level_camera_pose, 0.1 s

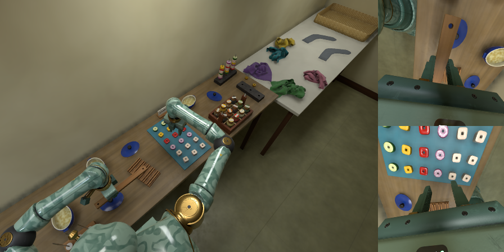R -53 913 609, 0 100 0, 90 0 -44, 44. L -321 894 265, 0 100 0, -69 0 73, 25. Base. Camera 1958, 2 82 58, 100 -2 0
R487728402500600500590500456044 L420724316500600500431500573025 B500500500

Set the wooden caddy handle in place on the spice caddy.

L420724316500600500431500573000 B500485500
